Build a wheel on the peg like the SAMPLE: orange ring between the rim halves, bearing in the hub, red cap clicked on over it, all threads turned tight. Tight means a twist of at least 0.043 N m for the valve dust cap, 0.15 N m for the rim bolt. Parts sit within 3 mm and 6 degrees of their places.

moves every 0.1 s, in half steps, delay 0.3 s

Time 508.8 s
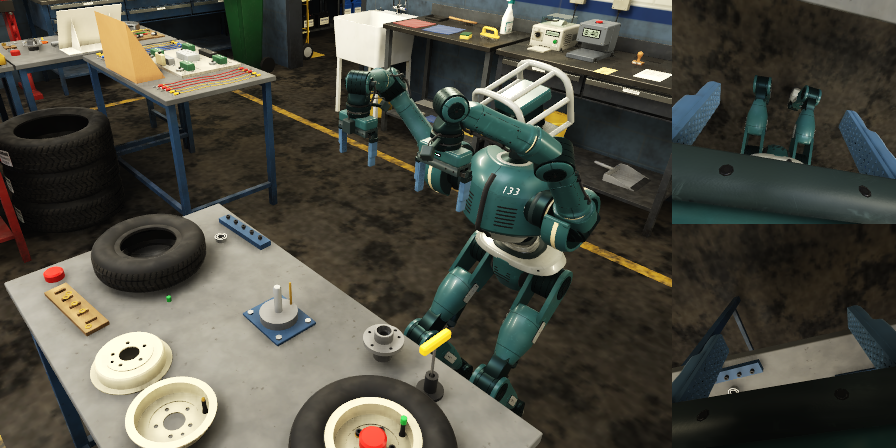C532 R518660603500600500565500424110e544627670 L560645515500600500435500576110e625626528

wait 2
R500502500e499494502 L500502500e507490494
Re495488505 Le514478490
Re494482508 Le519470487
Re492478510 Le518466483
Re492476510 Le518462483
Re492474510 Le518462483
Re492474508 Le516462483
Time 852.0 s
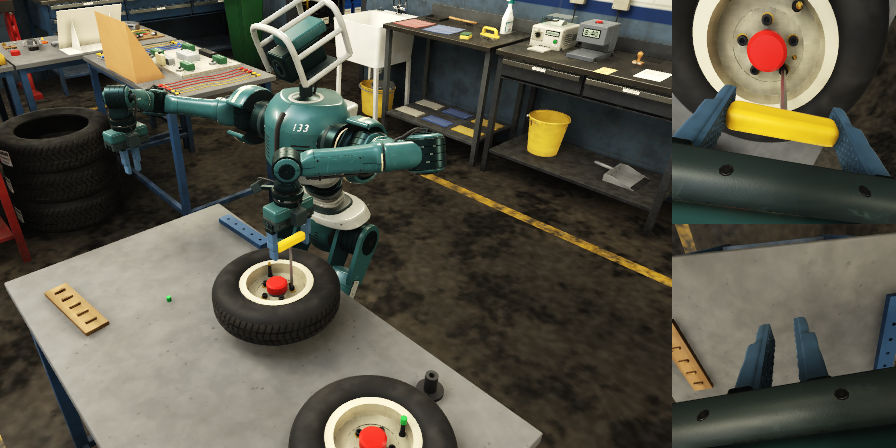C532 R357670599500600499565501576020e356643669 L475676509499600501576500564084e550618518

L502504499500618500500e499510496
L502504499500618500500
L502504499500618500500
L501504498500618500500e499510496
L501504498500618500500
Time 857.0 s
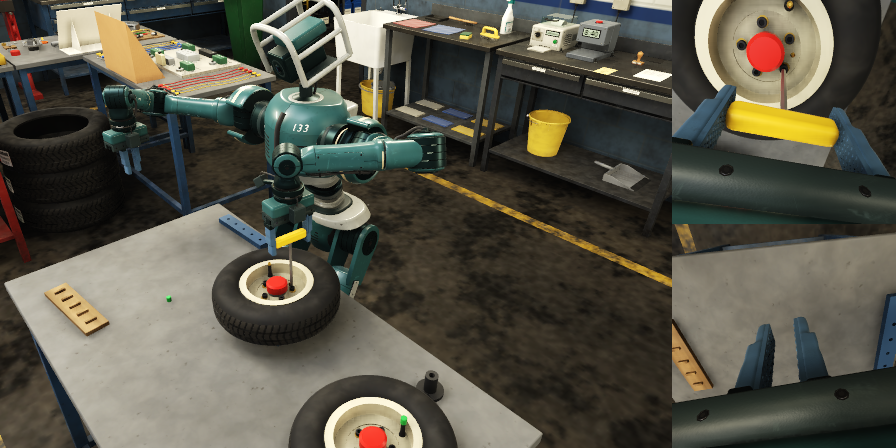C532 R357670599500600499565500576020e356644669 L475674509499600501571500570084e551618519

L500500500500500500500
hold
L501500502
L501504502
L501510502
L501514502499502498500
L500514500499510498500
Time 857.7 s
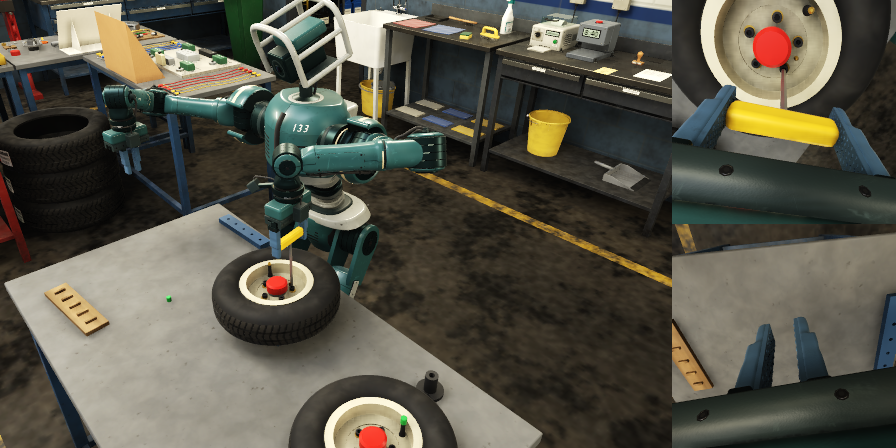C532 R357670599500600499565501576020e356644669 L475674509499600501556500583084e551618519

L500510500502552499500
L502502501502594499500
L502502501502614499500
L502502501502616499500e501508496
L502502501502618499500
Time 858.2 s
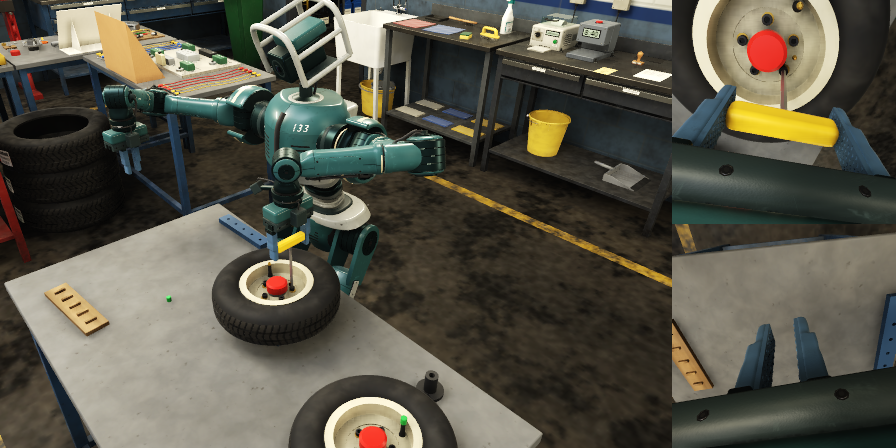C532 R357670599500600499565501576020e356644669 L475676509500600501576500565084e550619518

L502502501502618499500
L502502499502618499500e499510496
L502502499502618499500
L502502499502618499500
L502502499502618499500e499506498
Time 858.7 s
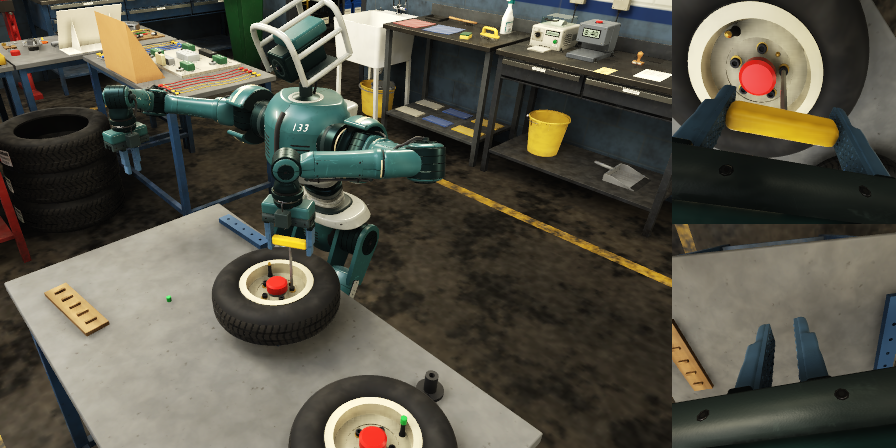C532 R357670599500600499565500576020e356643669 L476676509501600501592500461084e550622517

L502502499502618499500
L500502500502618499500
L500502500502618499500e499508496
L500502500502618499500
L500502500502618499500
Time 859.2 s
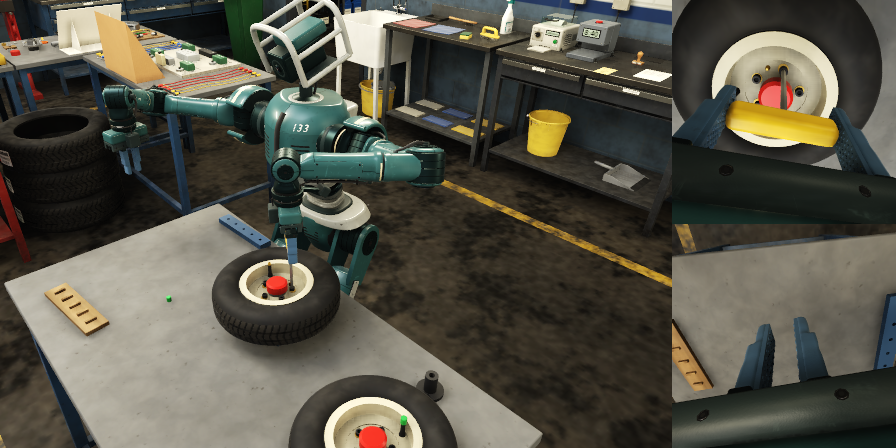C532 R357670599500600499565501576020e356644669 L476676508501600500506500400084e550625516

L500502500502618499500e499506498
L500502500502618499500
L500502500502618499500
L500502500502618499500e498506499
L500502500502618499500
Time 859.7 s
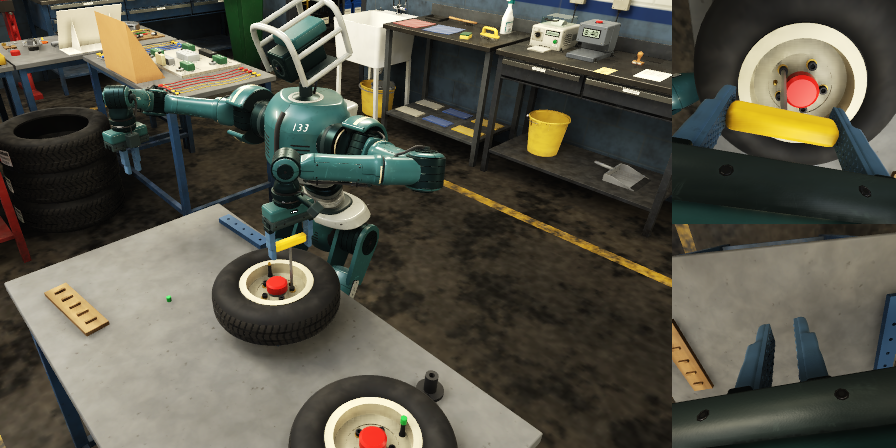C532 R357670599500600499565500576020e356643669 L476676508501600499413500450084e550627515

L499502502501618498500
L499502502501618498500
L501502502502618499500e502504499
L502502501502608499500
L501498502502558499500
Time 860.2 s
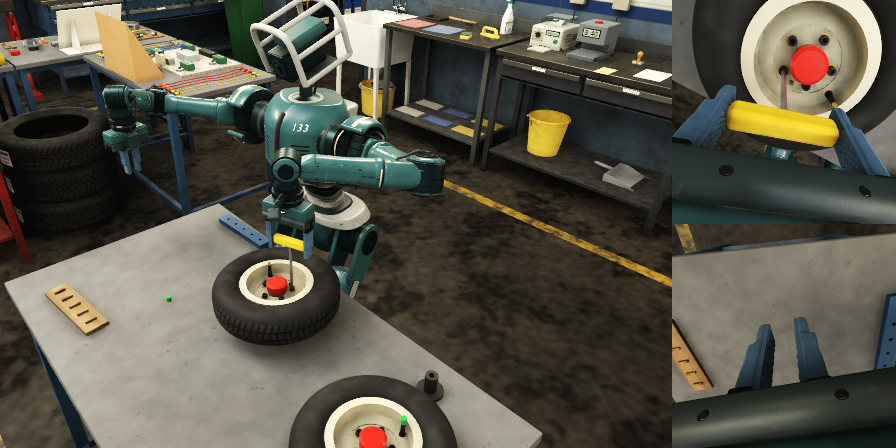C532 R357670599500600499565500576020e356643669 L475676508500600499417500556084e550629515

L500494500501508498500
L500488500501492498500
L502484501500488500500
L502488501500450500500
L499492498500406500500e499488502
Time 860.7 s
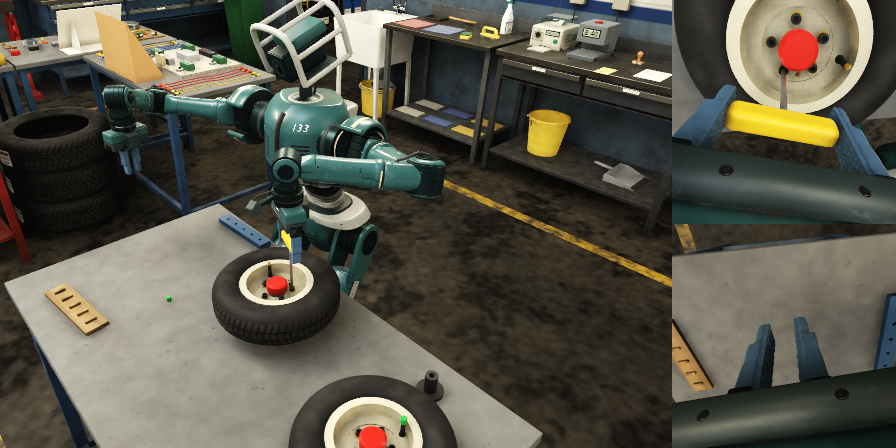C532 R357670599500600499565500576020e356643669 L475676508499600500460500592084e550630514

L499496498500388500500e497486503
L500498500498386501500
L500500500498384501500
L500500500500384500500e499490502
L502500499500384500500
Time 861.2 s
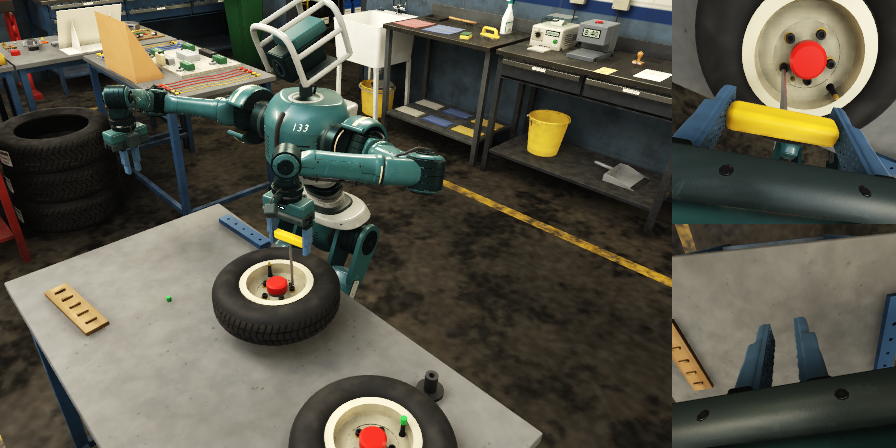C532 R357670599500600499565501576020e356643669 L476674508500600499411500545084e550628515

L502498499500384500500
L502500499500384500500e501488504
L501500502500384500500
L501498502500382500500
L501500502498384501500
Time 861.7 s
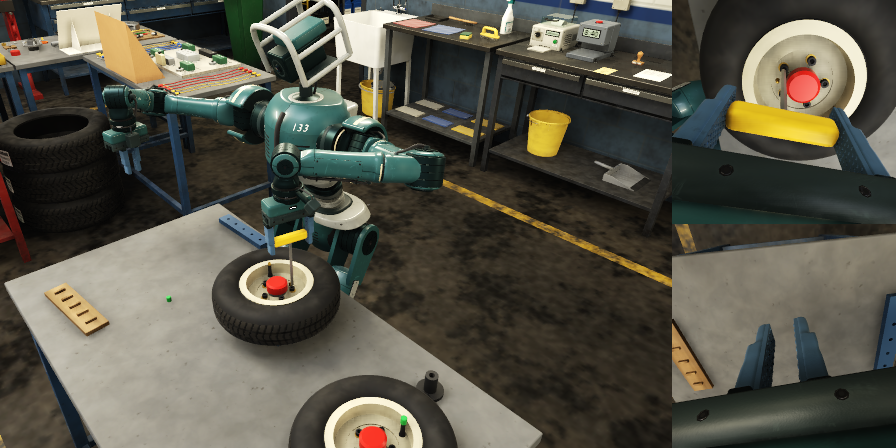C532 R357670599500600499565500576020e356643669 L476674508501600500419501441084e550626515

L500500500498384501500e499488504
L500500500500384500500
L501498502500384500500
L501500502500382500500e499488504
L498500501500384500500
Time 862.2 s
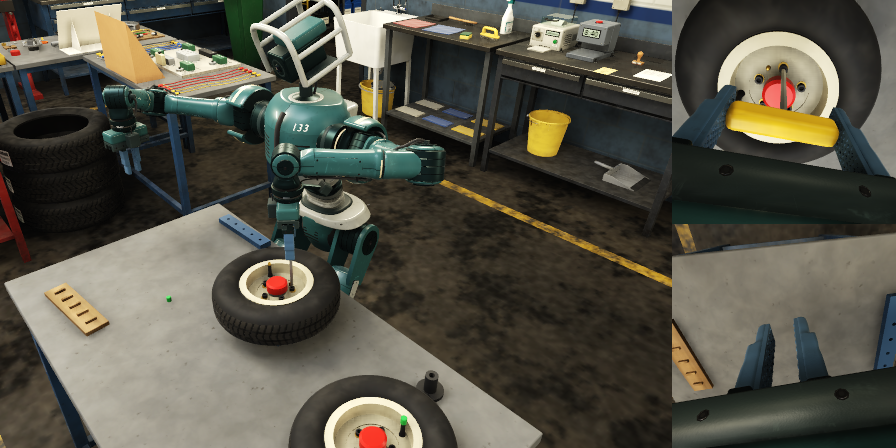C532 R357670599500600499565500576020e356643669 L476674508501600500516500401084e550624516

L498500501500384500500
L498500501500384500500e502488506
L500500500500382500500
L498498501499384498500
L498498501499384498500e499486504
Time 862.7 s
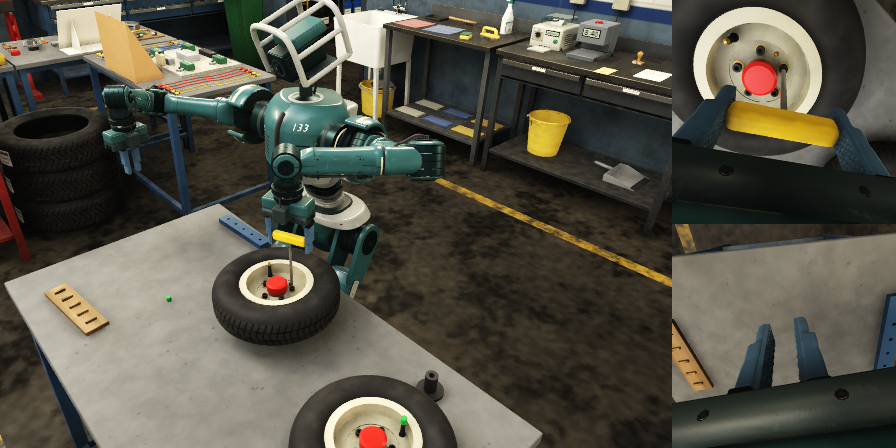C532 R357670599500600499565501576020e356643669 L476674509500600501595500469084e550621517

L500500500500384500500
L500500500500392500500e502484508
L500500500500432500500
L498498501500476500500
hold
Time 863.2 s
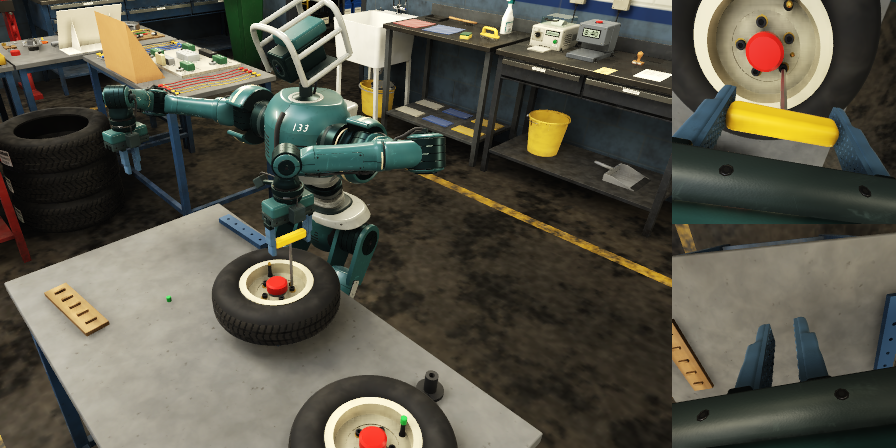C532 R357670599500600499565501576020e356643669 L476674509500600501571500570084e550618519

L500500500500500500500
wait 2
L500506500
L502514499500502500500
L502516499
L500514500500512500500
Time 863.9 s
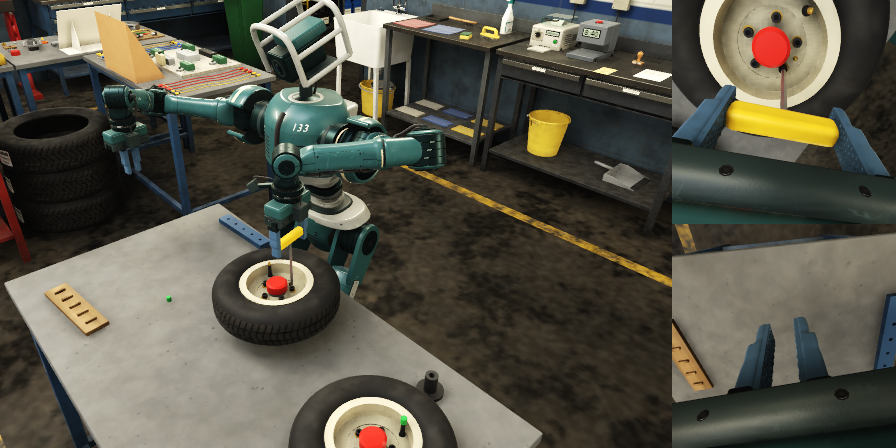C532 R357670599500600499565501576020e356643669 L475674509499600501556500583084e550616519

L500508500500552500500
L500504500500594500500
L502504499500614500500
L502504499500618500500e499510496
L502504499500618500500
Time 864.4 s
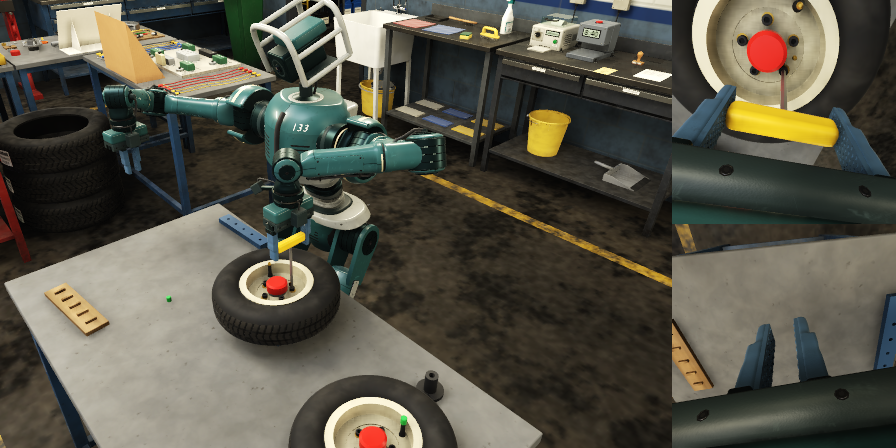C532 R357670599500600499565501576020e356643669 L475676509499600501576500565084e551618518

L502504499500618500500
L501504498500620500500e499510496
L501504498500620500500
L501504498499618498500
L501504498499618498500e499508496
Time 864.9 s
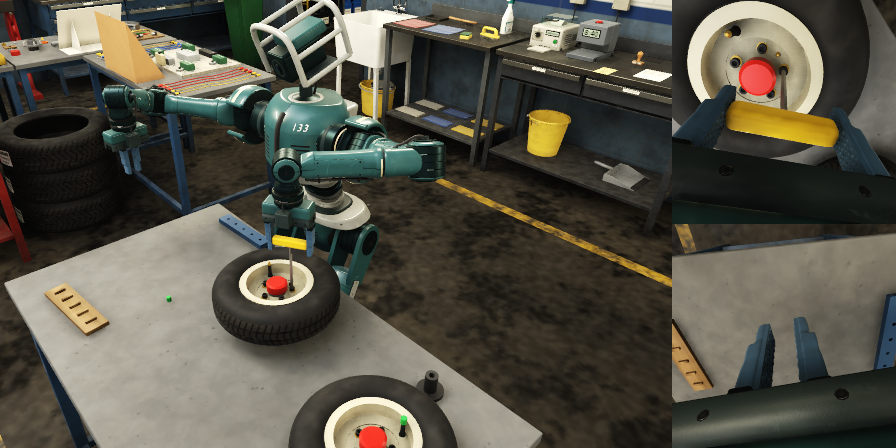C532 R357670599500600499565501576020e356643669 L476677509500600501592500461084e551622517

L501504498500620500500
L501504498500620500500
L499504498500618500500e499508498
L499504498500618500500
L499504498499618498500
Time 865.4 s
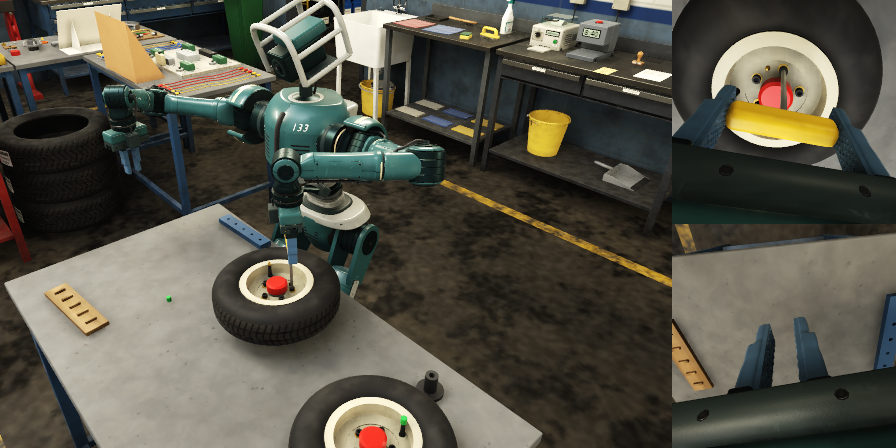C532 R357670599500600499565501576020e356643669 L476677508501600500506500400084e550624516

L499504498500620500500e499506498
L499504498500620500500
L499504498500618500500
L498504499499618498500
L498504499499620498500e499506498
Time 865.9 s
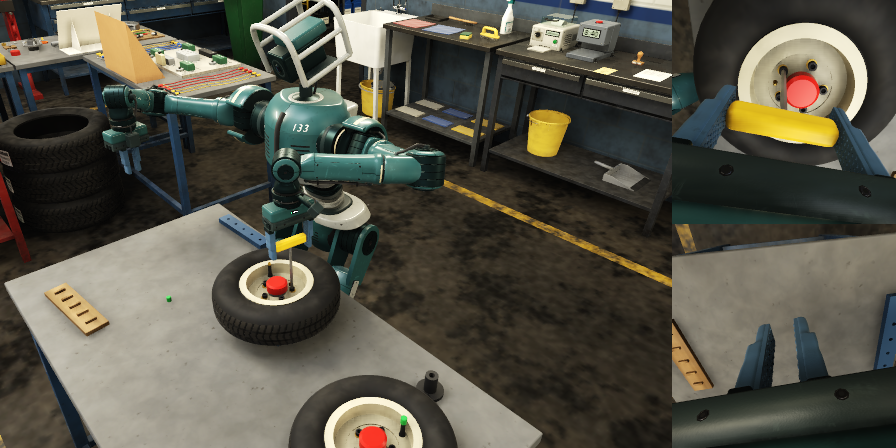C532 R357670599500600499565501576020e356643669 L476677508500600499413500451084e551626516

L500504500500620500500
L500504500500620500500
L500504500500620500500e499506498
L500504500499608498500
L500500500499560498500
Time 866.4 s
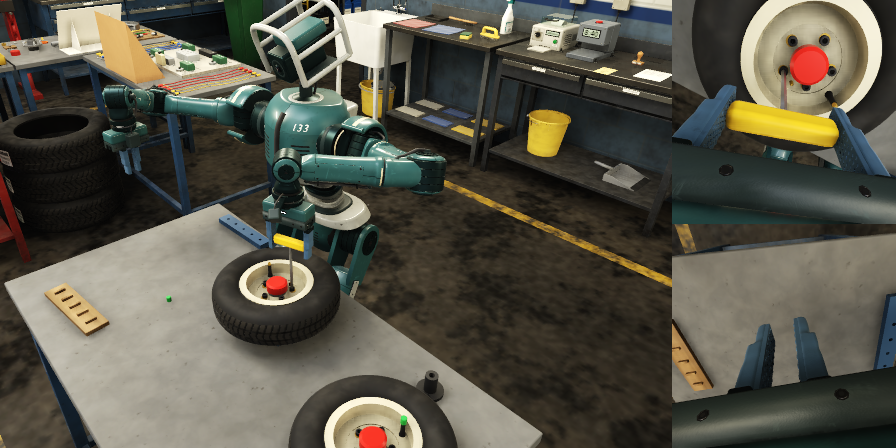C532 R357670599500600499565501576020e356644669 L475677508499600499417500556084e551629515

L499496498500508500500
L499490498500492500500
L500484500500488500500
L500486500500450500500
L502492499500408500500e499486504
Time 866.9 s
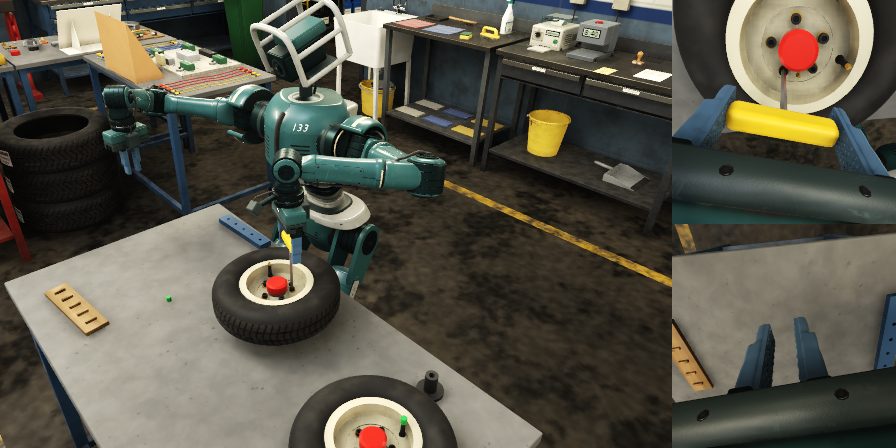C532 R357670599500600499565500576020e356643669 L475676508499600500460500592084e551630515

L502496499500388500500
L500498500500386500500
L499500498500386500500
L502500499500384500500e497488503
L502500499500382500500
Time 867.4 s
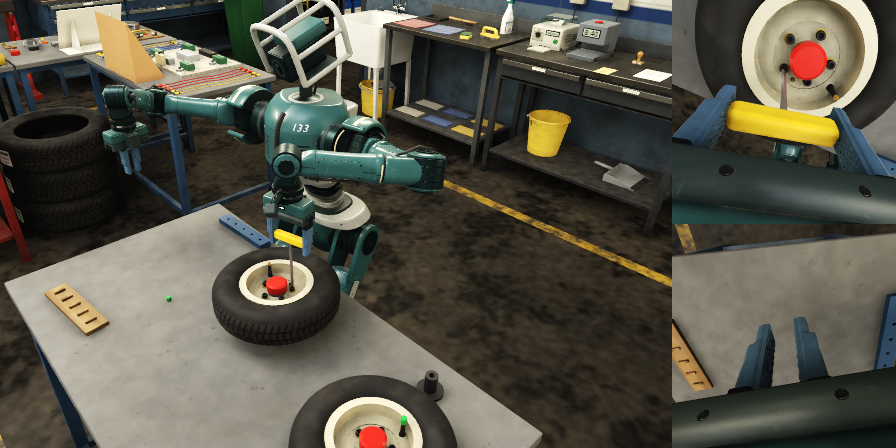C532 R357670599500600499565501576020e356643669 L476674508499600499411500545084e551627515

L501500502498384501500
L501500502500384500500e501488504
L500500500500384500500
L500498500500384500500
L502500501498384501500
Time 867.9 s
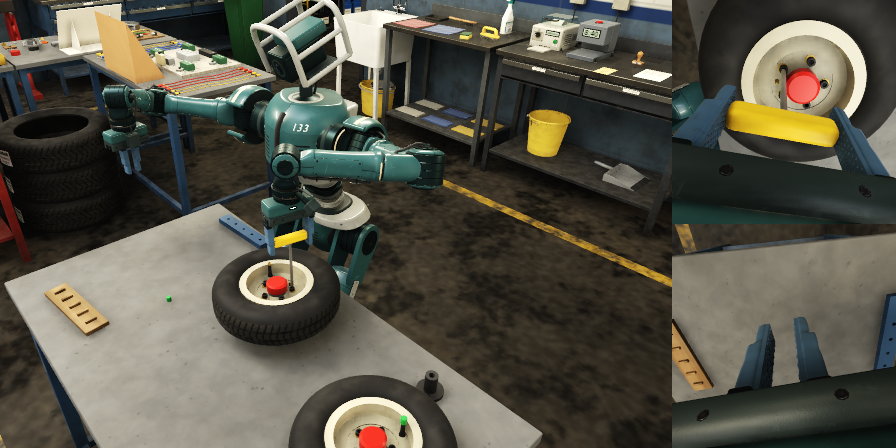C532 R357670599500600499565501576020e356643669 L476674508501600499419500442084e550626516

L502500501498382501500e502488506
L501500502500382500500
L498498501500384500500
L498500501500384500500e501488504
L500500500500384500500
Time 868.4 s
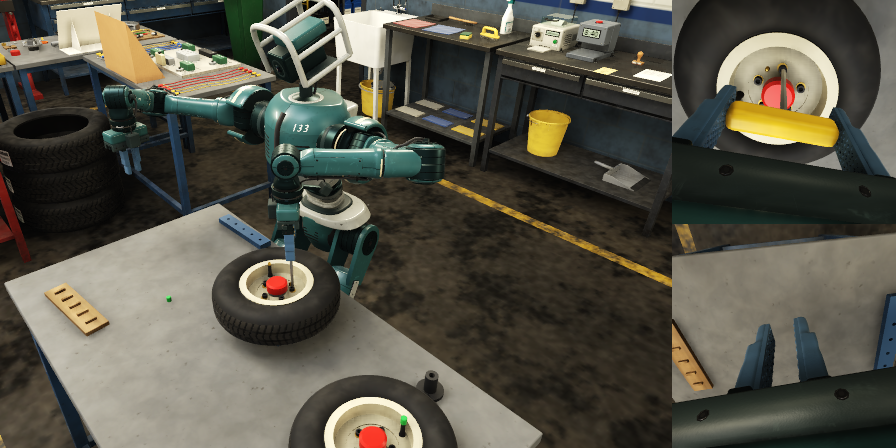C532 R357670599500600499565500576020e356644669 L476674508501600500515500401084e550623517

L501500502498384501500
L499500502498384501500e502488506
L498500501500384500500
L498498501500384500500
L498500501500384500500e502486506
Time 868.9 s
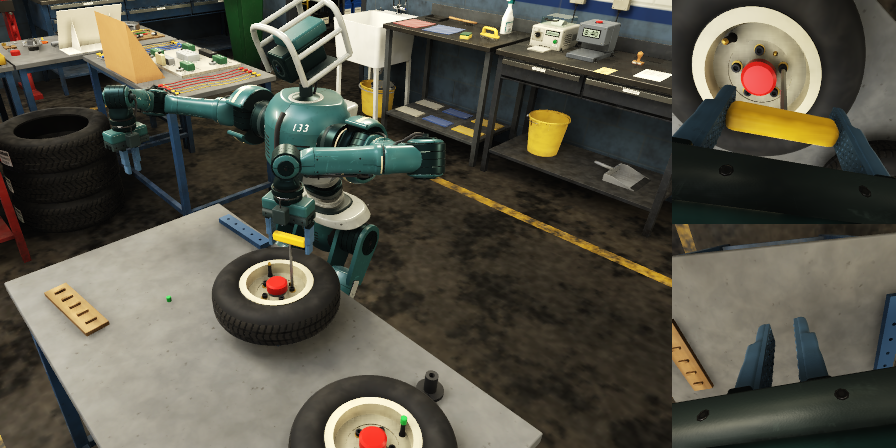C532 R357670599500600499565501576020e356643669 L476674509501600501595500468084e550620517

L500500500500382500500e502498501
L499498498500390500500
L499500498500432500500
L498500501500476500500
hold
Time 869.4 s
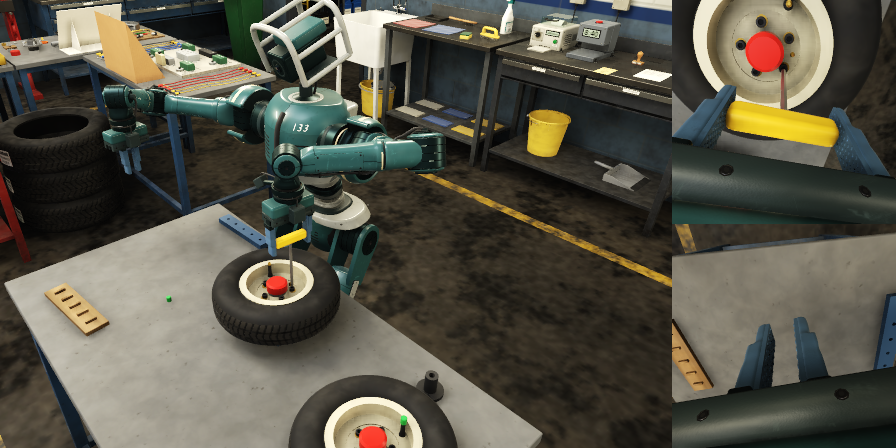C532 R357670599500600499565501576020e356643669 L476674509500600501571500570084e550618519

hold
L500504500
L500510500500502500500
L500514500500504500500
L500514500501512502500
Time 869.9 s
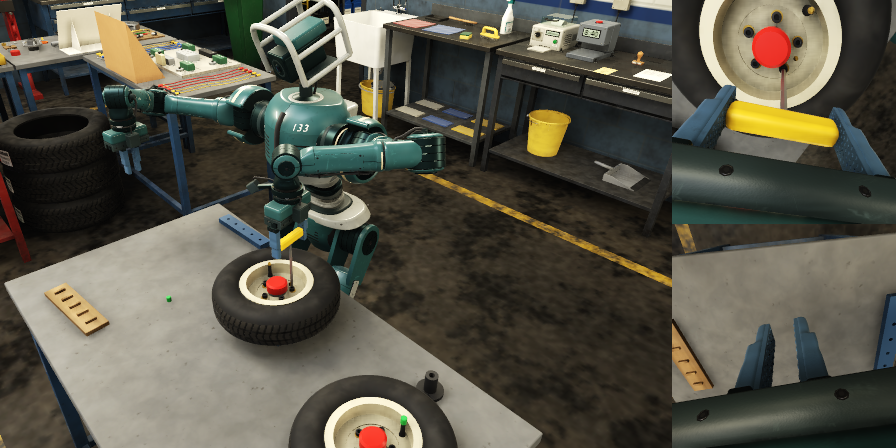C532 R357670599500600499565500576020e356643669 L475674509499600501556500583084e550618519

L502508501501548502500
L502502501500586500500
L501502502500604500500
L500502500500606500500e497506497
L502502499500606500500
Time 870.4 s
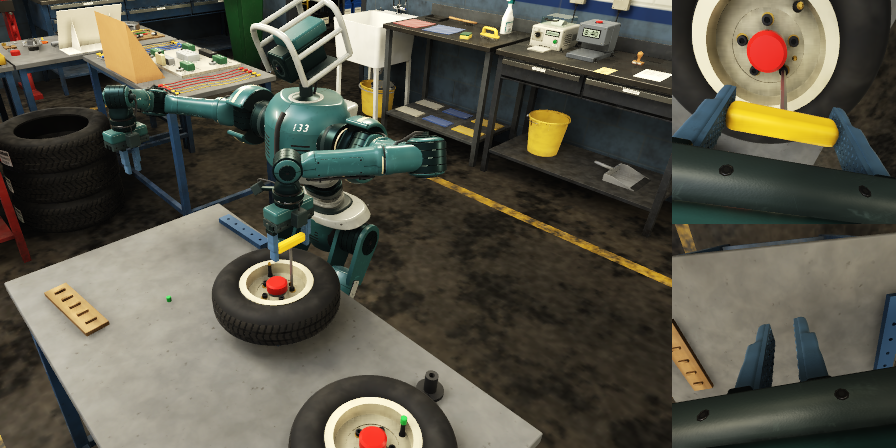C532 R357670599500600499565501576020e356643669 L476677509499600501576500566084e551620518

L502502499500608500500
L502502499500608500500
L502502499500608500500e499506498
L502502499500608500500
L500502500500608500500
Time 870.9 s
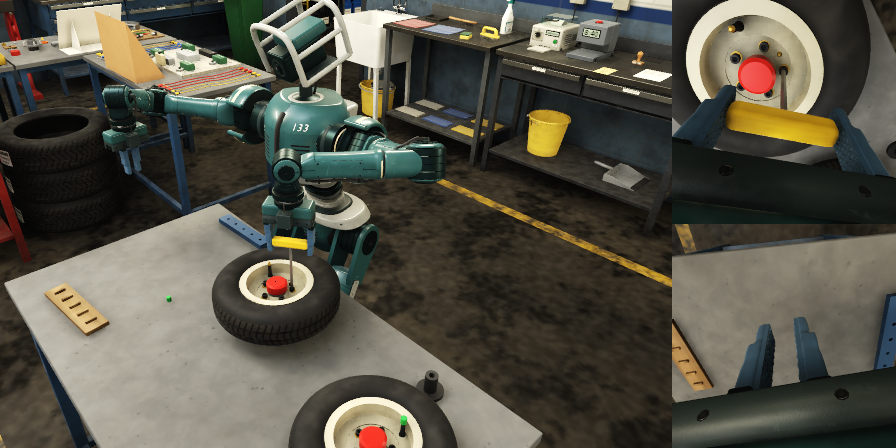C532 R357670599500600499565501576020e356643669 L476677509500600501596500471084e551623517

L499502498500606500500e497508497
L499502498502606499500
L499502498500608500500
L500502500500608500500e504506499
L499502498500608500500
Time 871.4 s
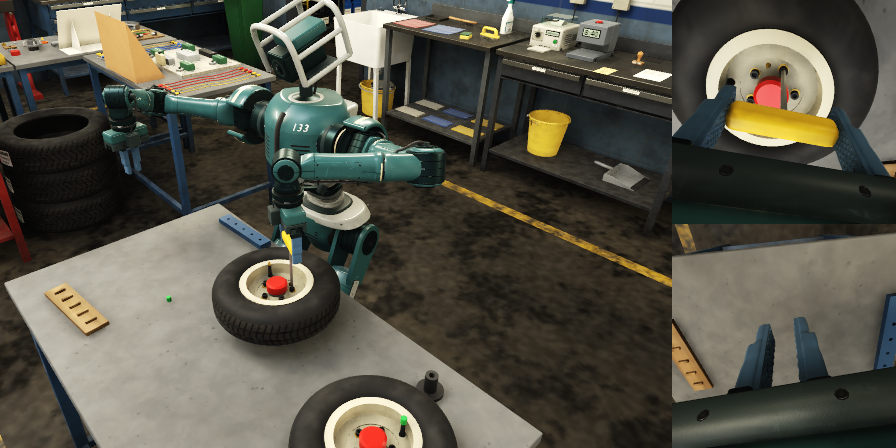C532 R357670599500600499565501576020e356643669 L476677509501600500526500403084e550625516

L499502498500608500500
L499502498500606500500e502506499
L500502500500602500500
L500502500500586500500
L500502500500568500500
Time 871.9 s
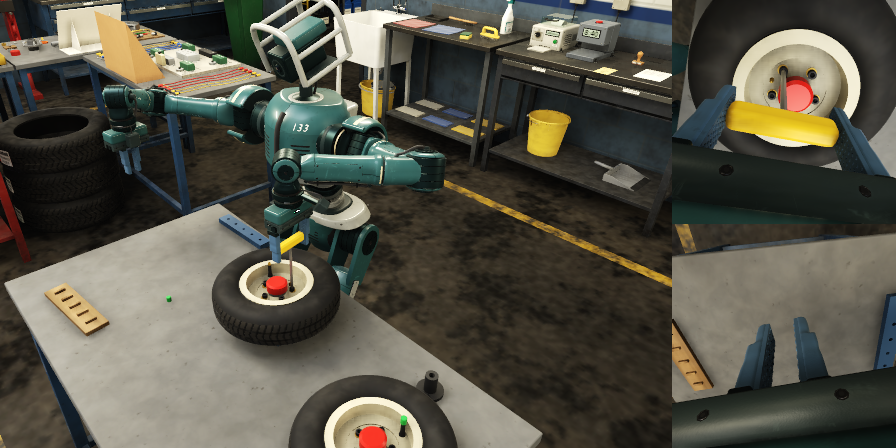C532 R357670599500600499565501576020e356643669 L476677508500600499432500427084e550627515

L498502501500558500500
L498502501500556500500e498496501
L500502500502556499500
L500502500502556499500
L500502500500556500500
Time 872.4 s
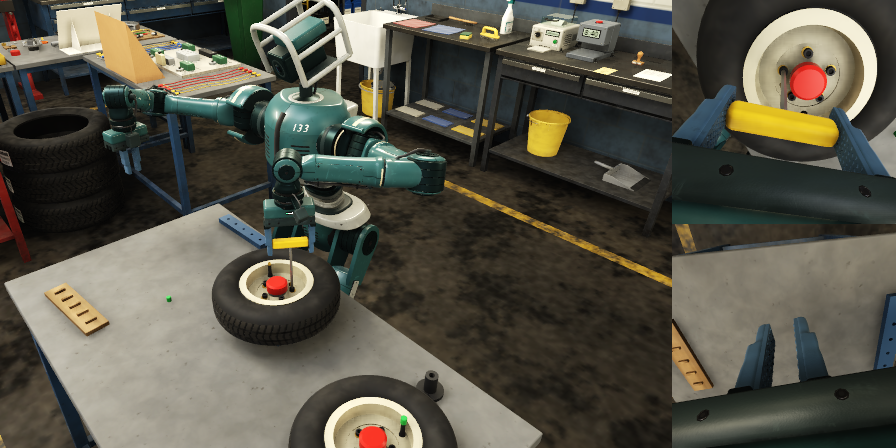C532 R357670599500600499565501576020e356644669 L476677508500600498401499489084e551629515

L500502500500554500500
L500500500500496500500
hold
hold
hold
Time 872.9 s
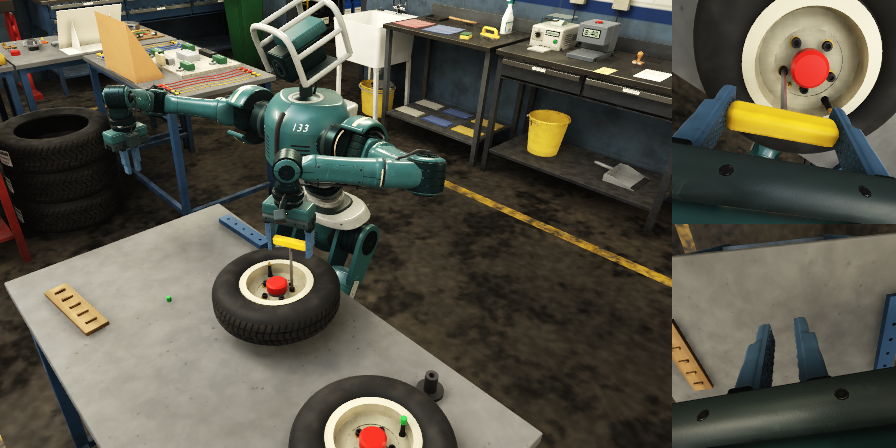C532 R357670599500600499565501576020e356643669 L476677508499600499406500535084e551629515

hold
L500500500500514500500
L500502500500530500500
L500502500500536500500
L500502500500534500500
L500502500500524500500
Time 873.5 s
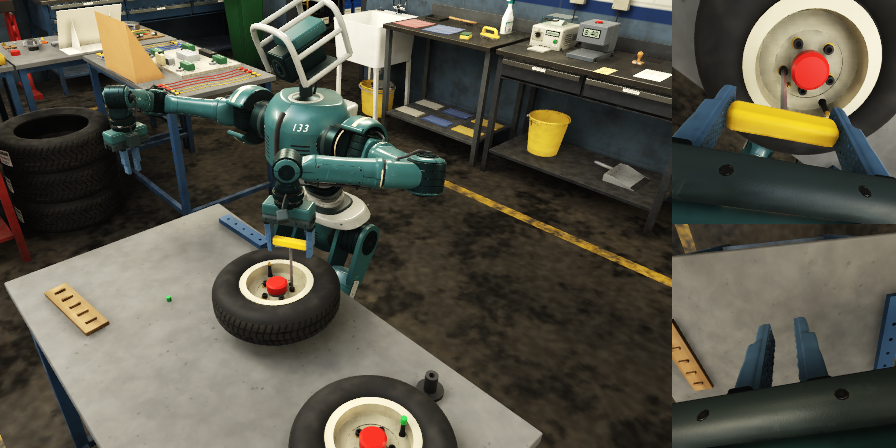C532 R357670599500600499565501576020e356643669 L476677508499600499405500532084e551629515

hold
hold
L500502500500494500500
L500502500500484500500e501492502
L500502500500480500500
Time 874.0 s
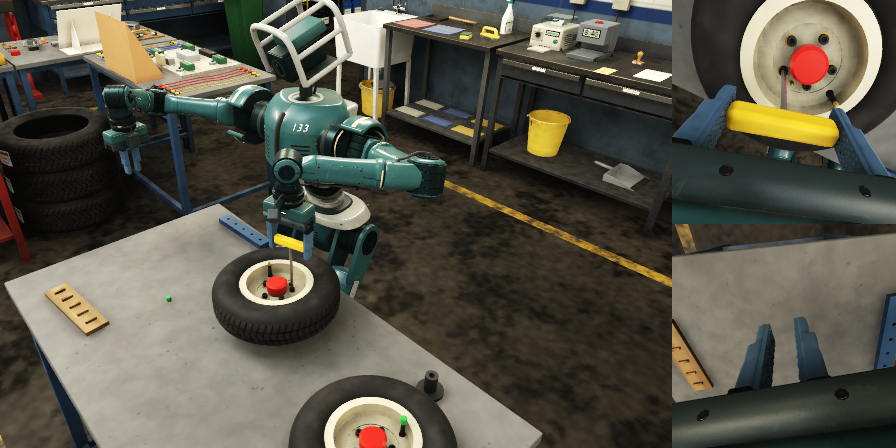C532 R357670599500600499565501576020e356643669 L475677508499600499413500549084e551630515

L500500500500482500500
L500486500502488499500
L500470500502492499500
L496458501500482500500
L494454502500464500500
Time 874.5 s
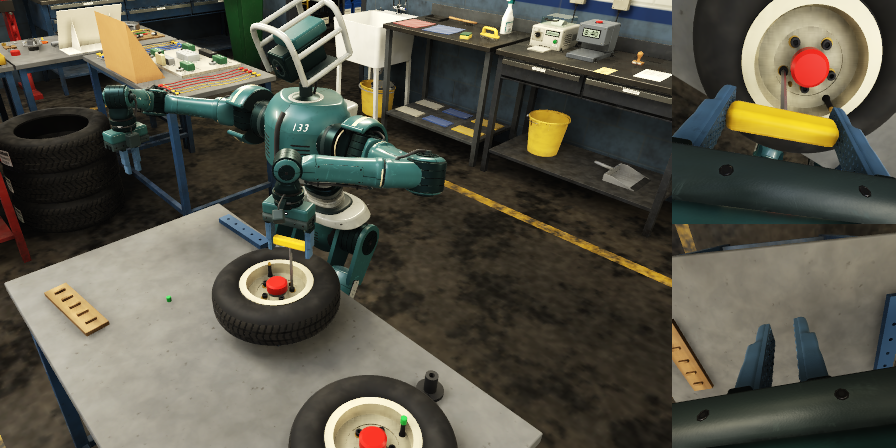C532 R357670599500600499565500576020e356643669 L476677508499600499407500537084e551629515

L488462503500432500500
L485474504500404500500e484474502
L483482505502390499500e485472504
L481488505502386501500e486478504
L481496507501386502500e484482502
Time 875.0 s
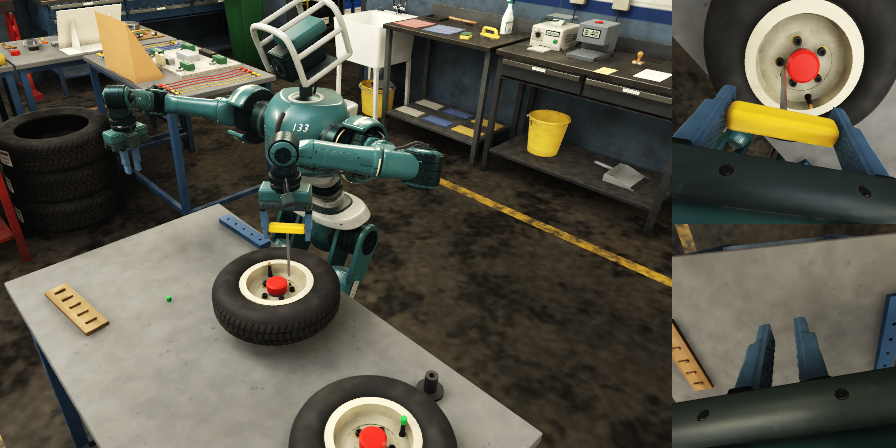C532 R357670599500600499565500576020e356643669 L474667509500600499400500498084e549625515

L483498505500386500500e484482502
L481500505500386500500e484482502
L481502505502384499500e484482502
L483504506502384499500e485480504
L483506505500384500500e485482504
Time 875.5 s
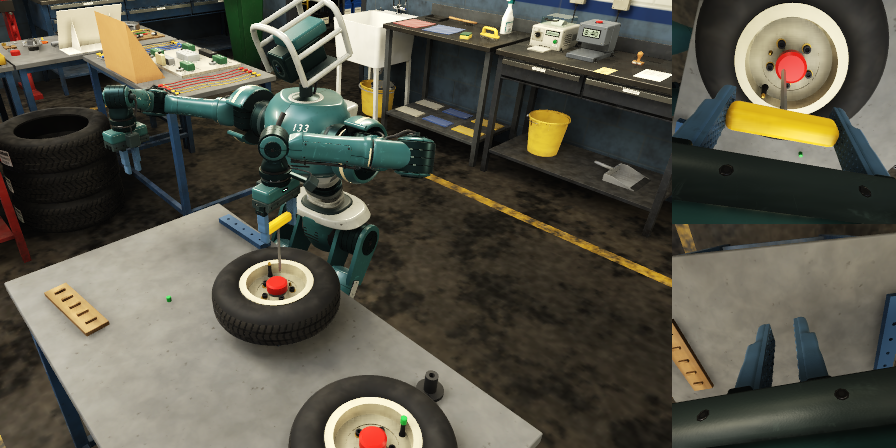C532 R357670599500600499565501576020e356643669 L469665510500600500454500411084e544619516

L481506505500384500500e483482505
L481508505500384500500e481480505
L483510505499386498500e481478507
L483512506501388498500e481480507
L483516506502394499500e483484505
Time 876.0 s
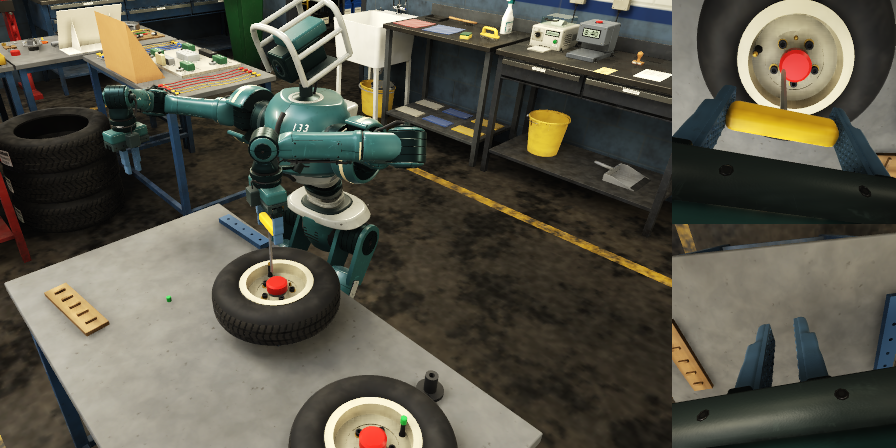C532 R357670599500600499565500576020e356643669 L464666511500600501558501418084e539614517

L485518504500408500500e485486504
L490522503500434500500
L494522502500462500500
L498514501500482500500
hold
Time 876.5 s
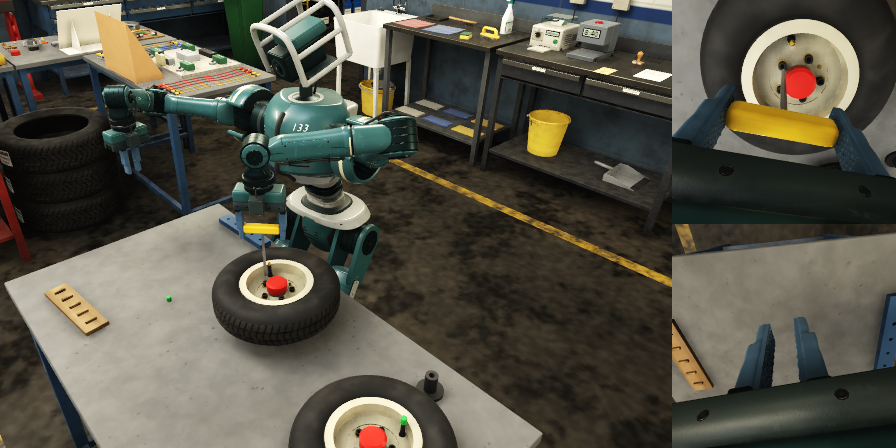C532 R357670599500600499565501576020e356643669 L459670513500600501600500500084e534609518

hold
hold
L502506499
L502512499
L502514499499502498500
L500514500499510498500
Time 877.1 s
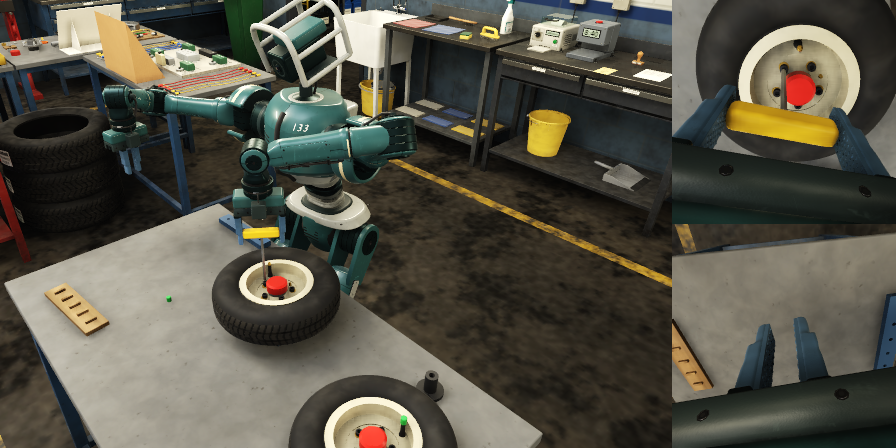C532 R357670599500600499565500576020e356643669 L459673513500600501599500512084e534609518

L500508500500548500500
L502502499500588500500
L502502499502606499500e502516491
L502502499502608499500
L502502499500610500500
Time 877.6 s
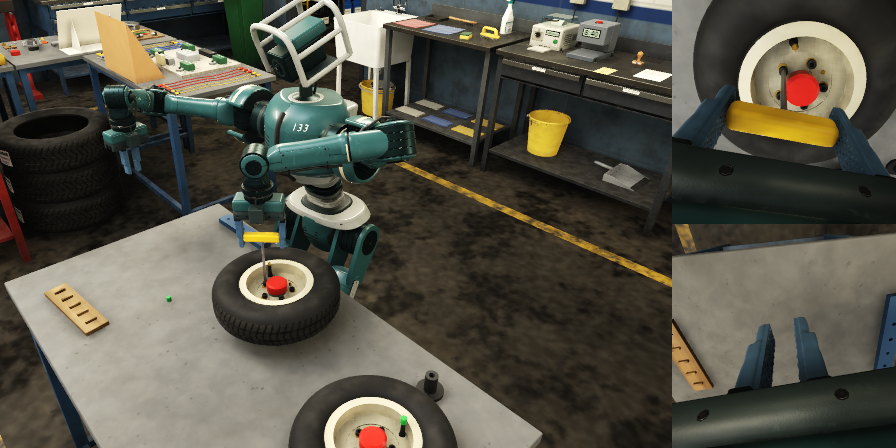C532 R357670599500600499565501576020e356643669 L459676513501600501599500486084e533611517

L502502499500610500500e500516494
L502502499502610499500
L501502498501610498500
L502502499501608498500e498512494
L502502499502608499500
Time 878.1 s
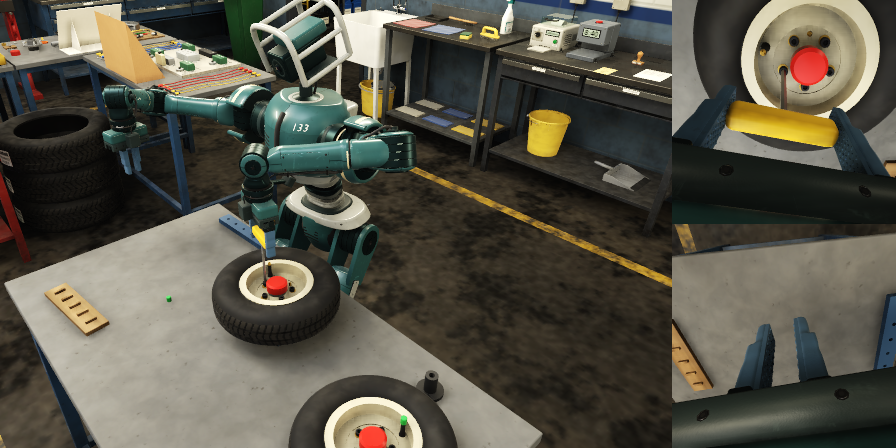C532 R357670599500600499565500576020e356643669 L459676513501600500539500408084e534616515

L502502499500610500500
L500502500501610498500e498514494
L499502498501610498500
L500502500501610498500e499510496
L500502500502608499500
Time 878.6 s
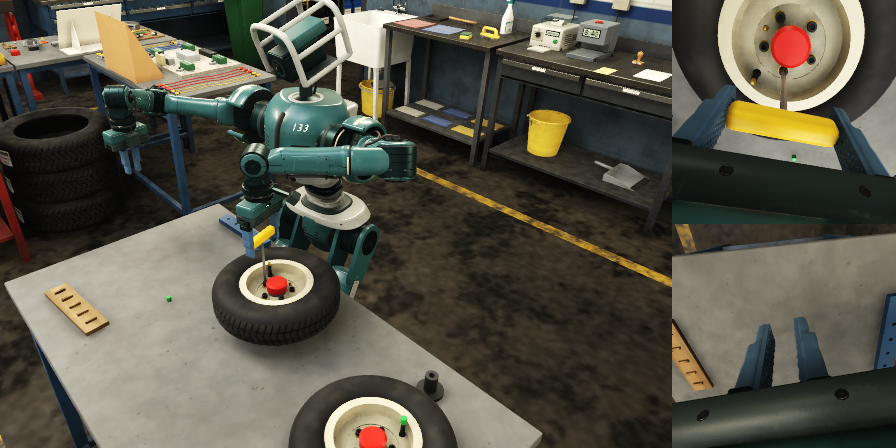C532 R357670599500600499565501576020e356643669 L459676512501600499441500419084e534620513

L500502500502610499500
L500502500501610498500e499510496
L500502500499610498500
L500502500499610498500
L500502500501610498500e499506498
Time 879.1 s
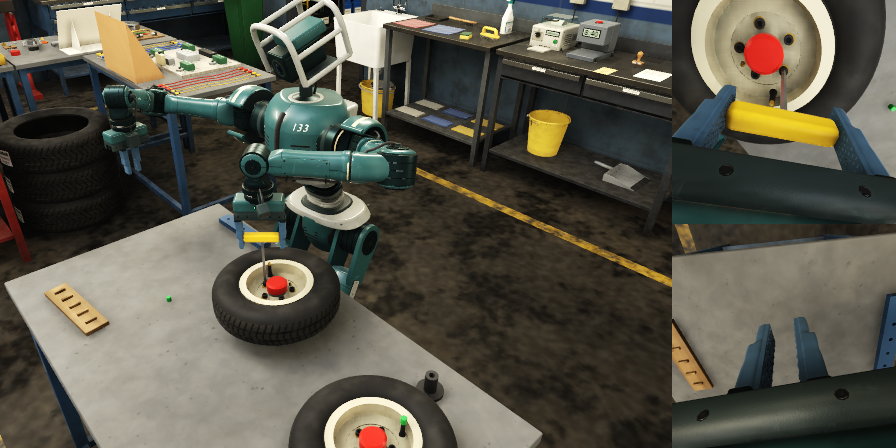C532 R357670599500600499565500576020e356643669 L459676512500600499400500509084e534624512

L500502500501608498500
L501502502499600498500
L502498499500554500500
L502494499500506500500
L502488499
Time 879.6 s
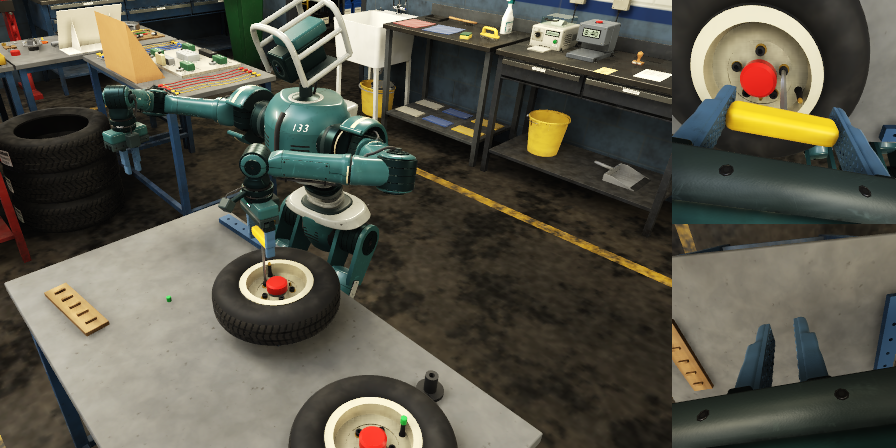C532 R357670599500600499565500576020e356644669 L458676512499600500456500590084e534626511

L500484500499488498500
L500488500499450498500
L499492498500408500500e499484504
L501496498500388500500e502480506
L500498500498384501500
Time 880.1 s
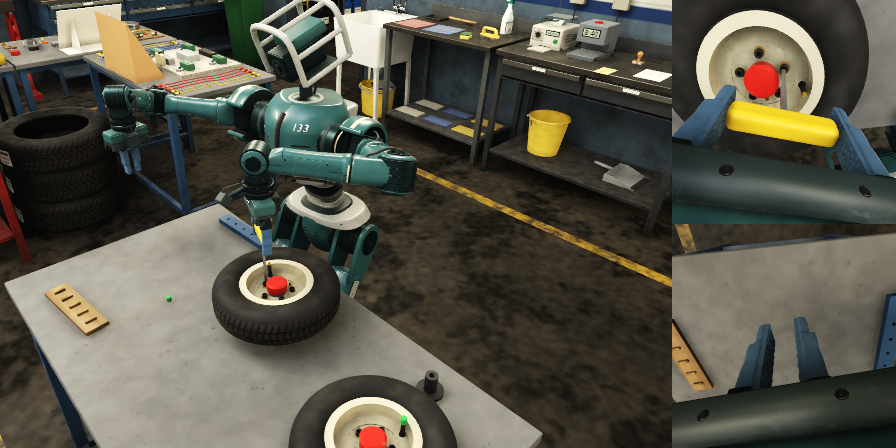C532 R357670599500600499565501576020e356643669 L459674512500600500459500591084e534626511

L500500500498384501500
L502500499500384500500e500484506
L502500499500386500500
L500498500498384501500
L501498502500384500500e497486505
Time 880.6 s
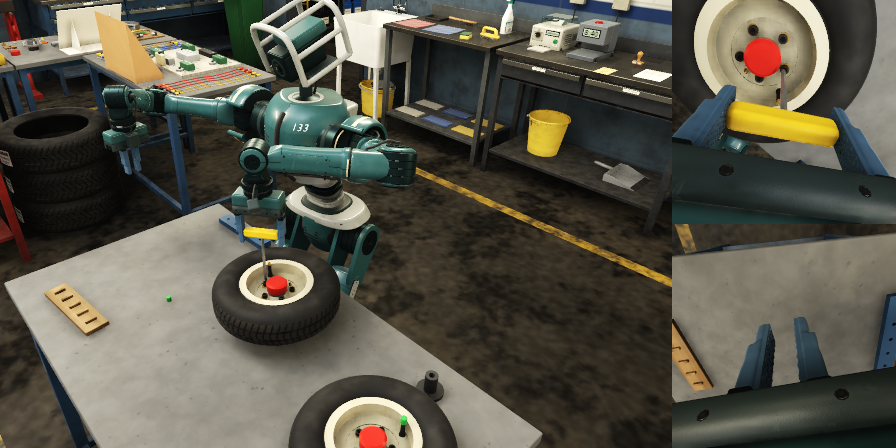C532 R357670599500600499565500576020e356643669 L459673512501600499400501509084e534623512

L502500501500384500500
L502500499498384501500
L501500502498384501500e500482508
L501500502500382500500
L501498502500384500500
